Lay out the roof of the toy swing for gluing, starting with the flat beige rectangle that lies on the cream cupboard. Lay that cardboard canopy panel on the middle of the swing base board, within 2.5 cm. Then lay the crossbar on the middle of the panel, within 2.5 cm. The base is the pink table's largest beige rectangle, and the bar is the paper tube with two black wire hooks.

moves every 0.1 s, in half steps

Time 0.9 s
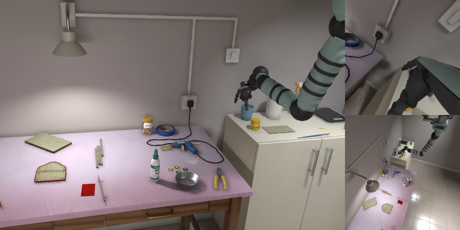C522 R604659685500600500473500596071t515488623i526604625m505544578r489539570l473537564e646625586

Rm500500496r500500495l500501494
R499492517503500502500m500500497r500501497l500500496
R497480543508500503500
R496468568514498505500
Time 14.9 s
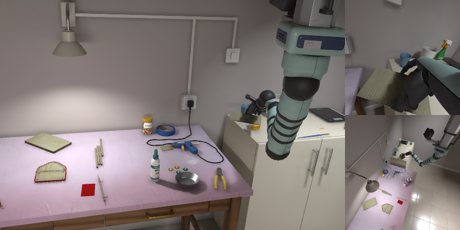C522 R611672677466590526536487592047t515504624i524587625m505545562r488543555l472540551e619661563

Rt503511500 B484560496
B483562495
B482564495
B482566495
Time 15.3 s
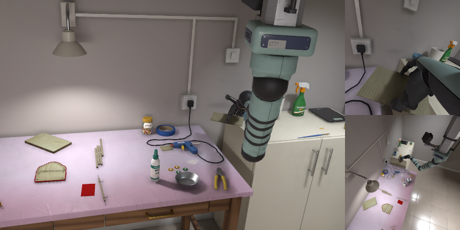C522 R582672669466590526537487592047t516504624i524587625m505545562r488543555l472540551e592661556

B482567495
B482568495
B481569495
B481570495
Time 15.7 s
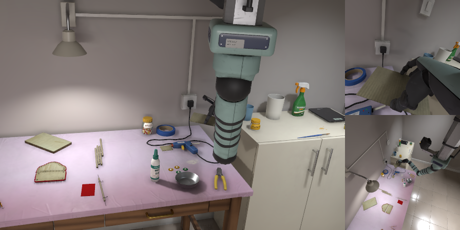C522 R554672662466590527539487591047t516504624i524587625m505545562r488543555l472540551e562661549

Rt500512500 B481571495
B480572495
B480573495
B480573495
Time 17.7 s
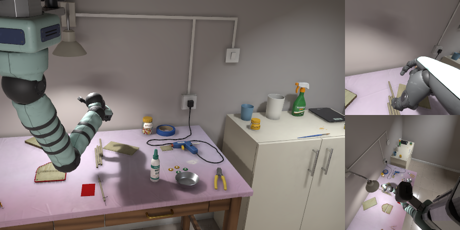C522 R415672634468590529545487588039t515509624i524583623m505544573r489540565l473538558e413661520

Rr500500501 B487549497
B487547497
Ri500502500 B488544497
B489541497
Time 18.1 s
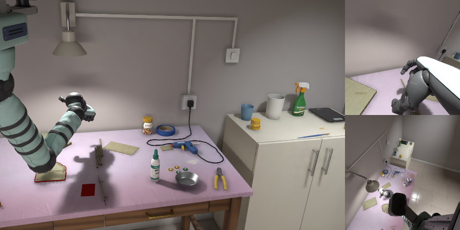C522 R395672631469590529546487588044t515506622i524587623m505543574r489540566l473537559e392661517

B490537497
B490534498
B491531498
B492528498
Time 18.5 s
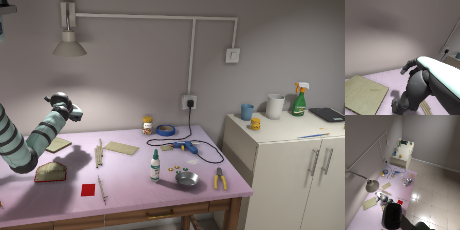C522 R381672628469590530547487587045t515506622i524587623m505543574r489540566l473537559e377661514

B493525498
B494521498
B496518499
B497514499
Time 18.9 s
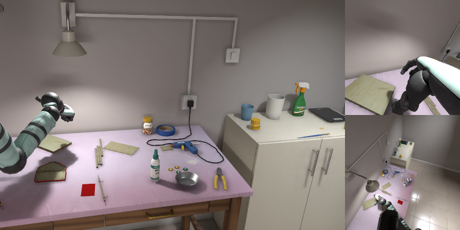C522 R373672627469590530547487587045t515506622i524587623m505543574r489540566l473537559e367661513

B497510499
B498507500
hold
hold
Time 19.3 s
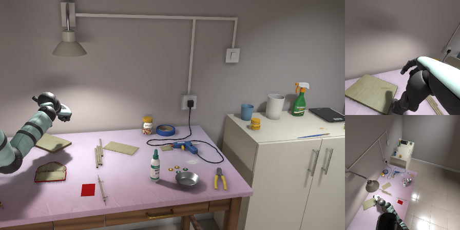C522 R370672627469590530547487587045t515506622i524587623m505543574r489540566l473537559e363661513

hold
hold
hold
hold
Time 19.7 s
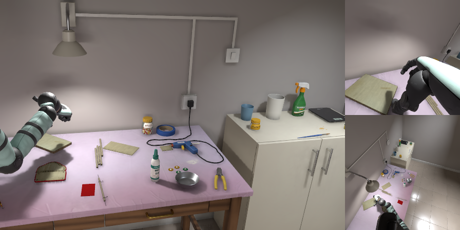C522 R370672627469590530547487587045t515506622i524587623m505543574r489540566l473537559e364661513

R512514514496496499500t500497502i500502503
R525528529492492497500t500495502i500506503
R540532540490490497500t500492502i501508502
R541538539488488499500t500490501i501509501
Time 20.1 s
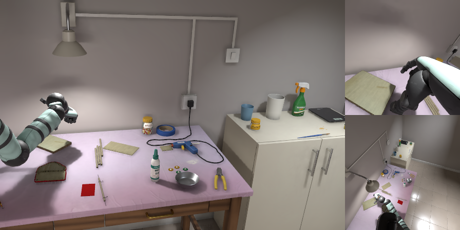C522 R376678633469593522542492591055t515499624i525595626m505543574r489540566l473537559e367657519

R543538536490488500500t500491500i501507500
R541534529489488501500t500491499i501508499
R537528521489488501500
R532520514492490501500
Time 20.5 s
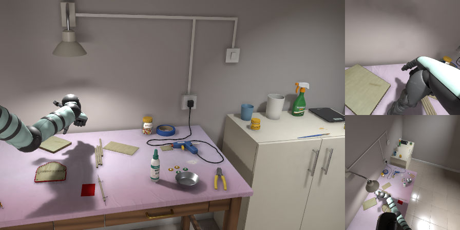C522 R385686639467594511533500594071t515488623i526605625m505543574r489540566l473537559e376647529

R518512506496494502500
hold
hold
hold
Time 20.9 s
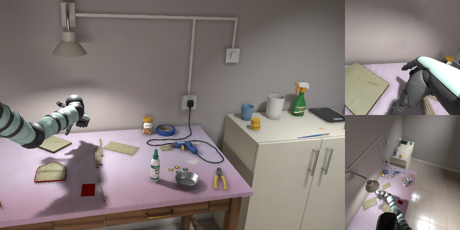C522 R386687639466593510531502595071t515488623i526605625m505543574r489540566l473537559e378645531

B502496500
B506487500
B513474500
B519461500
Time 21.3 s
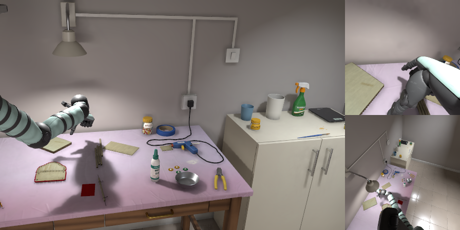C522 R394687642466593510531502595071t515488623i526605625m505543574r489540566l473537559e384645533

B523453500
B525449500
B524450501
B521456501
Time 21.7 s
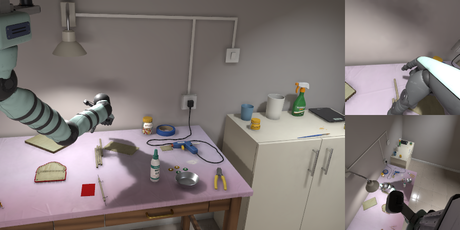C522 R418686649466593510531501595071t515488623i526605625m505543574r489540566l473537559e407645540

B517466500
B511478500
B504491500
hold
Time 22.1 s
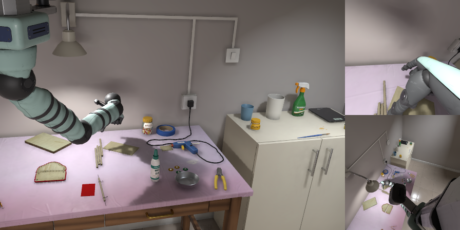C522 R426686652466593510531502595071t515488623i526605625m505543574r489540566l473537559e418645544

hold
hold
hold
hold
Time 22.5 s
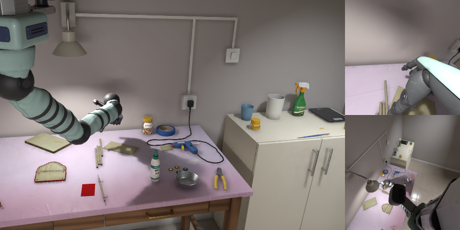C522 R426687652466593510531502595071t515488623i526605625m505543574r489540566l473537559e418645544

R526514495500504500500
R556530490500508500500
R575544484500512500500
R575552484500512500500
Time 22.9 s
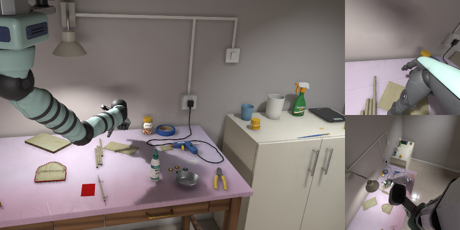C522 R438694650466593512537502593071t515488623i526605625m505543574r489540566l473537559e421645542

R561562486500510500500
R544566488500508500500
R523560493
R509550494
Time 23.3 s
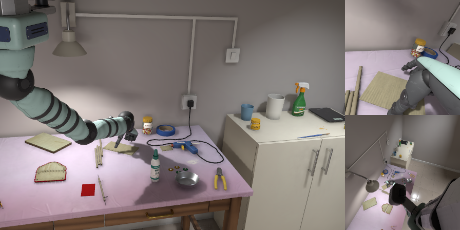C522 R446706648466593513541502591071t515488623i526605625m505543574r489540566l473537559e424643542

R502540497
R500532497
R500522500
R500516500
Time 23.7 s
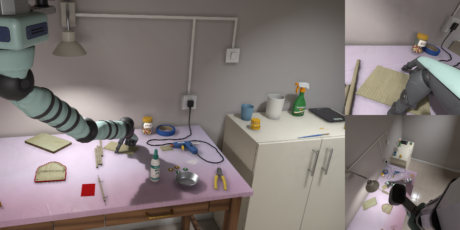C522 R447714647466593513541502591071t515488623i526605625m505543574r489540566l473537559e425642543

hold
R498506499
hold
hold
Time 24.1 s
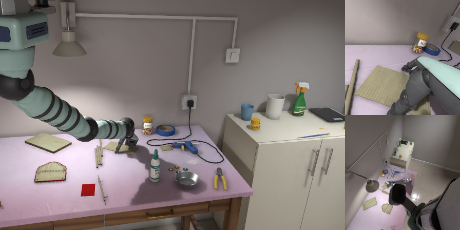C522 R447714648467593513541502591073t515486622i526605625m505543574r489540566l473537559e425641544

R497500498t500503501i500499500
R497498498t500506502i500495501
R498498499t499509502i499492501
Rt500511501i499490500
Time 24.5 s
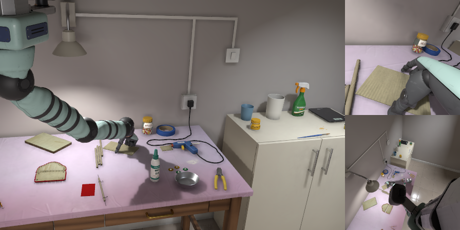C522 R446713647467593513541502591064t515492624i525598626m505543574r489540566l473537559e425642543

R500498500t500511500i499489500
Rt500512499i500493499
R500500500t500505501i500497501
R500500500t499504502i499494502m500500498r500500498l500501499
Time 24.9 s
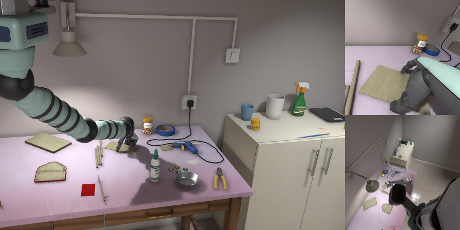C522 R447713648467593513541502591052t516500624i525592625m505543574r489540566l473537559e425642543

Rt500503502i500494501m500500497r500500497l500500498
Rt500507501i500491500m500500497l500500497
Rm500500497r500500497
Rm500500497r500500497l500501498
Rm500500497
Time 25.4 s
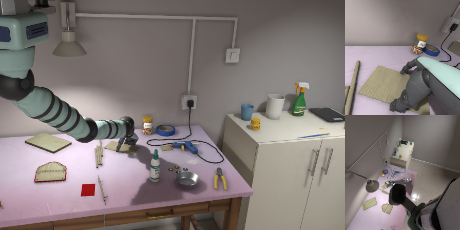C522 R447713648467593513541502591051t515501625i524590626m505543570r489540562l473538556e425642543

Rr500501498l500501499
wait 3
R498502499
R498500499
hold
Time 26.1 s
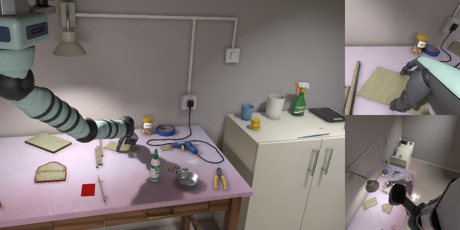C522 R447712648467593513541502591046t516503625i524586626m505543568r488541560l473539555e425642543

R500502497t500506500i500494500m500501499l500500499
Rt500506500i500494500m500501498r500501499l500501498
Rt499508500i499492500m500500497r500501498
Rt499509500i499490500m500500497r500501498l500501498
Rr500501498l500501498
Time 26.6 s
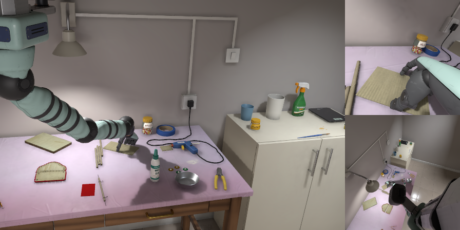C522 R447712648467593513542502591046t516504625i524586626m505544565r488542558l472540552e425642543

Rt500509500m500501498r500501498
R498496499i499490499
R498488499
R500480500
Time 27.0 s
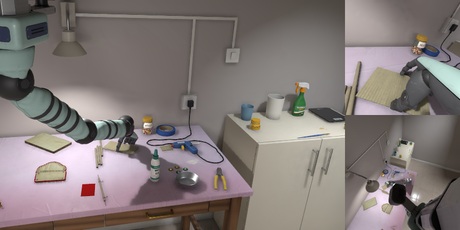C522 R446711647467593513542502591047t515503625i524585626m505545563r488543556l472540551e424643542

R502474501
R499468502
R495460504
R487448507501500498500
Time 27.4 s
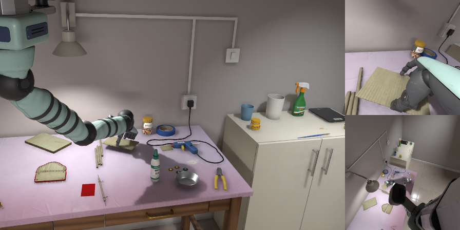C522 R446703648467593513542502591047t515503625i524585626m505545563r488543556l472540551e424644541

R473440509500502497500
R444444510501504496500t502511500i499491499
R420456509500504493500
R402474506502506494500
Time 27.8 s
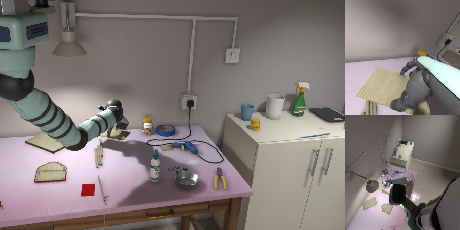C522 R432692650471595515544499590047t515504625i524586625m505545563r488543556l472540551e416649539

R398486505502506497500
R396494504501504498500
R396494504502504501500
R395494505503504502500
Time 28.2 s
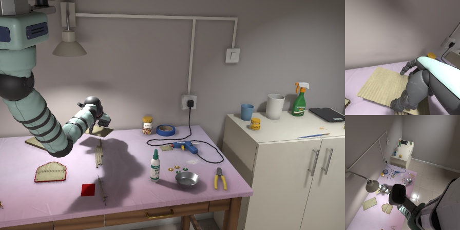C522 R409690651472594518548498588047t515504625i524586625m505545563r488543556l472540551e402655536

R397494507502504504500
R398494508500504503500
R398496508500504503500
R395500505499504504500
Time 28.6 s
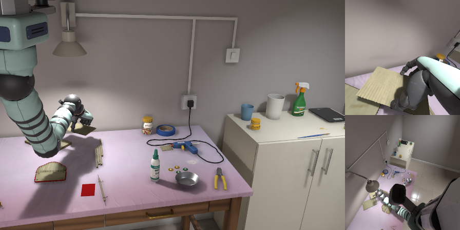C522 R386689652470593519551499586047t515504625i524586625m505545563r488543556l472540551e391656535

R397500507499504504500
R397498507498504503500
R398500502499506502500
R403502499497506500500
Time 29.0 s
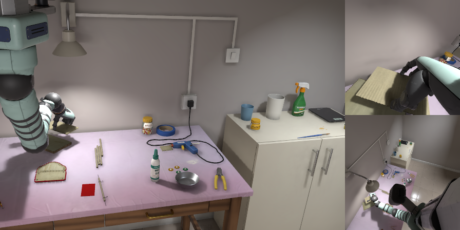C522 R363689652469593519554501584047t515504625i524586625m505545563r488543556l472540551e379653538

R415502496
R432500496498502499500
R449500494498502499500
R470500497498502499500
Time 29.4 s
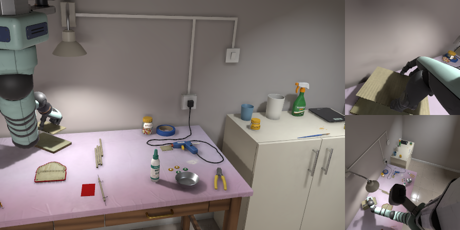C522 R350689651469593518555502583047t515504625i524586625m505545563r488543556l472540551e370650540

hold
hold
Rt503510500
R500504500
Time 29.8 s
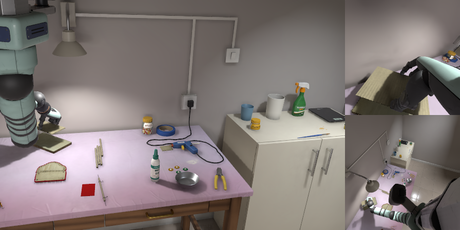C522 R349689651470594518556502583047t516504625i524586625m505545563r488543556l472540551e368649540

R503526500
R504552498
R502564497t500510500
R500562497
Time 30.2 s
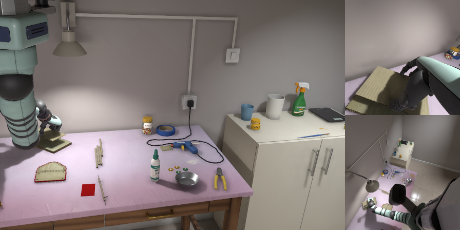C522 R350700651470594518556502583047t517503625i524586625m505545563r488543556l472540551e370651539

R500552497
R500544497t501511500i499489498
R500534500
R500524500
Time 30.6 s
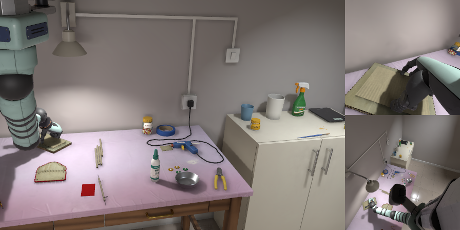C522 R350709650470594518556502583048t516503624i524586624m505545563r488543556l472540551e371651539

R500518500
R501518498
hold
R499516494t500513501i499492499
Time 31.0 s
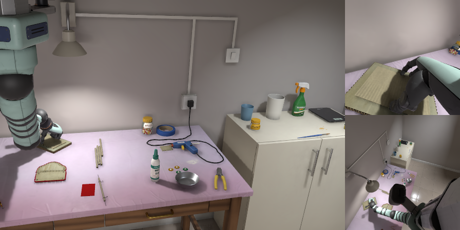C522 R350710651469593518556502583049t517501624i524584624m505545563r488543556l472540551e371651539

hold
hold
R499508494t500507501i500496500
R499500494t500500499i500500501
R499498494501500498500t500499500i500500501
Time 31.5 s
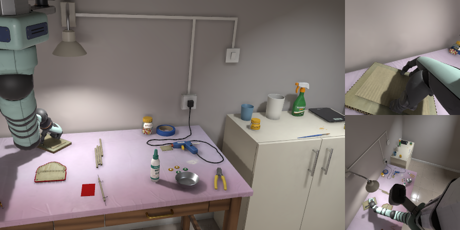C522 R350710651469593518555503583049t517502624i524586624m505545563r488543556l472540551e371651539

R500496497t500497500i500500502
R500492500i500501501
R500488500t500497500i500502501
R500482500t500496500i501507501m500499504r500498504l500499503
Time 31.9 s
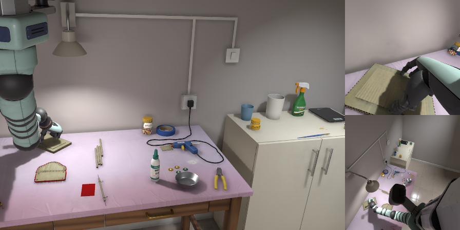C522 R350708650469593518556502583053t517498624i524587626m505545563r488543556l472540551e371651538

R500478500t499498500i501507500m500498507r500499505l500499504
R502470501i501505500m500498507r500499505l500499504
R503464502t499501500i500503499m500500506r500499505l500499504
R510454503500502497500m500501504r500499504l500499504
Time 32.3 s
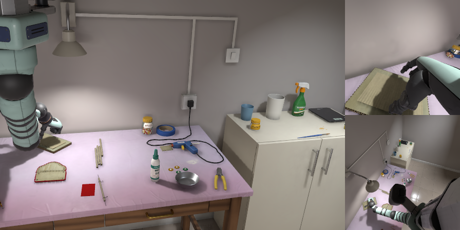C522 R351701651470594518556502583057t516497624i525594626m505543572r489541563l473539557e371651538

R520446500i500501500m500501503r500499504l500499503
R540442498499504502500l500499502
R566448493499508502500
R586462490497508500500
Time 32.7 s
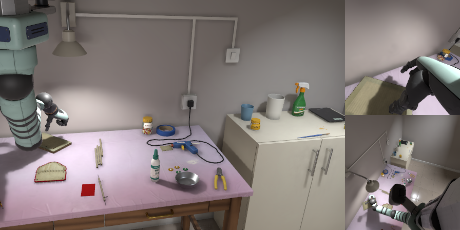C522 R361689650470594519559502581057t515497624i525595626m505544574r489540566l473538559e373652539

R591480487497508500500
R589490485499510502500
R579494482499510502500
R564496486499508502500
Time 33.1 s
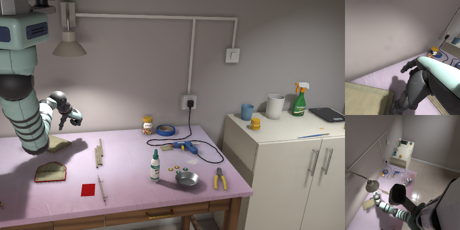C522 R380686647471593520565504576057t515497624i525595626m505544574r489540566l473538559e380654537

R549496489
R526498492498502499500
hold
hold
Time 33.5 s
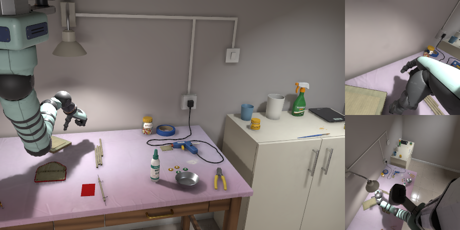C522 R385686645471594520566504575057t515497624i525595626m505544574r489540566l473538559e382655536

hold
B499501499
B497505492
B492511479
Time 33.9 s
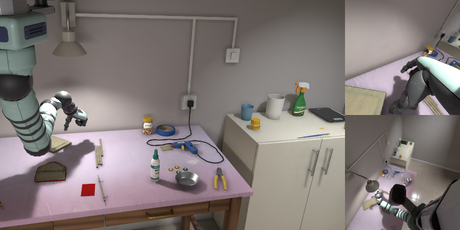C522 R386686645472594520567504574057t515497624i525595626m505544574r489540566l473538559e382655536

B487518464
B482526451
B478532441
B476535433
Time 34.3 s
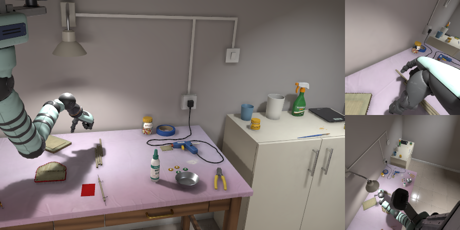C522 R398686637475594524578504563057t515497624i525595626m505544574r489540566l473538559e378655531

B475537429
R502500501 B475537429
B476535434
B478532440
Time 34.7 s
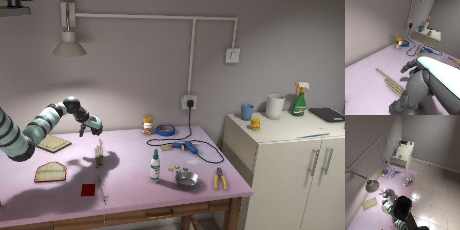C522 R413686625481594529589504545057t515497624i525595626m505544574r489540566l473538559e370655525

B482527449
B486520461
B491512476
B497505490
